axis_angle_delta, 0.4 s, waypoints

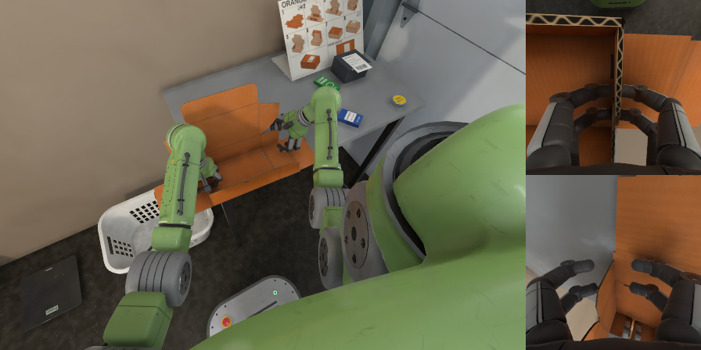R 560 -347 830, 38 34 -86, -92 6 -39, 46, tips 19 -31 131, 18 31 130, -18 30 130, -18 -30 130. L 515 -43 810, 5 -1 -100, 5 100 0, 0, tips 19 9 130, 18 -5 129, -18 -7 129, -18 8 129. Base. Camera 90 -33 1519, 45 -24 -86, -47 -88 0

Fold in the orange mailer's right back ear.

right position: -4.0 2.4 0.0; rotation: -0.94 -0.23 -0.25 4.1; gripper: 4.6; thumb: 0.0 0.0 0.0; index: 0.0 0.0 0.0; middle: 0.0 0.0 0.0; ring: 0.0 -0.1 0.0
left position: -0.3 0.1 -1.0; rotation: 0.35 0.94 0.01 0.9; thumb: 0.0 -0.9 -0.6; index: 0.0 1.4 -0.9; middle: 0.0 1.7 -0.9; ring: 0.0 -1.7 -1.0
base: 0.0 0.0 0.0
